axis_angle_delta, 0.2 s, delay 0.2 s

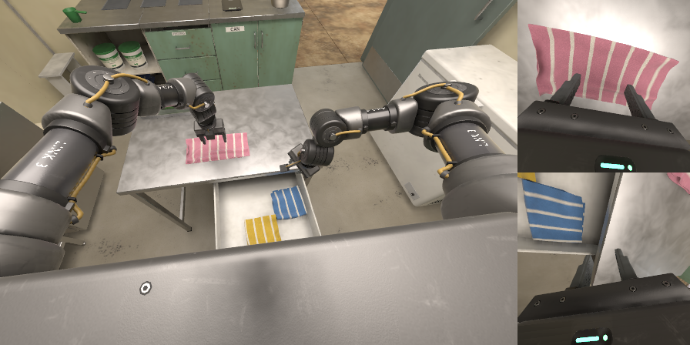R 477 -199 920, 37 5 -93, 80 49 34, 41. L 661 123 906, 16 0 -99, 1 -100 0, 80. Base. Head -7 60. Camera 116 -8 1535, 49 -6 -87, -12 -99 0

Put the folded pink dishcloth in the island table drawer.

right position: 0.0 0.0 0.0
left position: 0.8 0.0 -4.0; rotation: 0.06 -0.99 0.08 0.2
base: 0.0 0.0 0.0
